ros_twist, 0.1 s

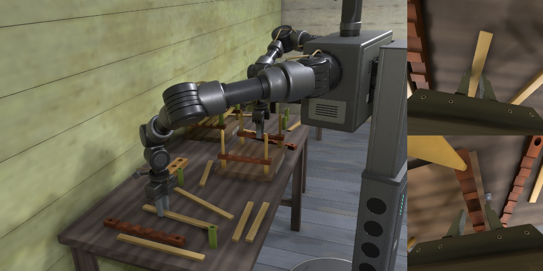R 456 -118 89, 0 0 -100, 26 -97 0, 44. L 468 524 19, 0 0 -100, 12 -99 0, 21. Base. Camera -342 1257 715, 59 -72 -37, -78 -62 -6

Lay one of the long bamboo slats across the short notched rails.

right_twist: {linear: {x: -0.054, y: -0.052, z: 0.186}, angular: {x: 0.00, y: 0.00, z: 0.00}}
right_gripper: {position: 0.044}
left_twist: {linear: {x: -0.021, y: -0.171, z: 0.061}, angular: {x: 0.00, y: 0.00, z: 0.00}}
left_gripper: {position: 0.000}
cmd_vel: {linear: {x: 0.000, y: 0.000}, angular: {z: 0.00}}
